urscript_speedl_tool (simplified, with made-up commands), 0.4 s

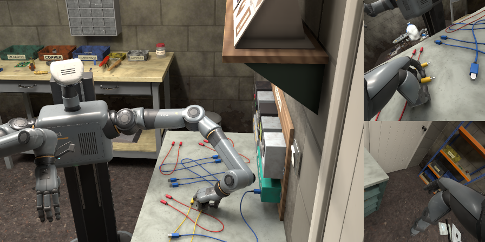R -440 800 1000, 0 100 0, 19 0 -98, 96, tips 17 -13 122, 29 106 123, 6 107 125, -18 107 121. L 71 1001 1220, 0 97 23, 99 3 -14, 9, tips 17 -29 107, 26 -64 109, 6 -44 75, -13 -40 67. Base. Camera 1002, -1 45 89, 100 3 0

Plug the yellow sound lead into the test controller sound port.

right: speedl(in_tool([0.000, 0.000, 0.000, 0.00, 0.00, 0.00]), a=5)
right: rq_move(0)
right: set_thumb([0.000, 0.000, 0.000])
right: set_index([0.000, 0.000, 0.000])
right: set_middle([0.000, 0.000, 0.000])
right: set_ring([0.000, 0.000, 0.000])
left: speedl(in_tool([-0.002, 0.002, 0.000, -0.10, -0.02, -0.02]), a=5)
left: rq_move(232)
left: set_thumb([0.000, 0.000, 0.000])
left: set_index([0.000, 0.000, 0.000])
left: set_middle([0.000, 0.000, 0.000])
left: set_ring([0.000, 0.000, 0.000])
set_base([0.000, 0.000, 0.000])
